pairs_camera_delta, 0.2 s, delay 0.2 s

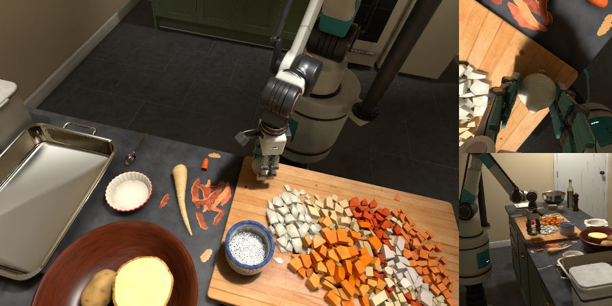R 98 34 835, -5 62 79, -11 -79 61, 55. Camera 750, 5 -62 -79

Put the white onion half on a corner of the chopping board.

position x=-1 y=+11 z=+16 grip=-9
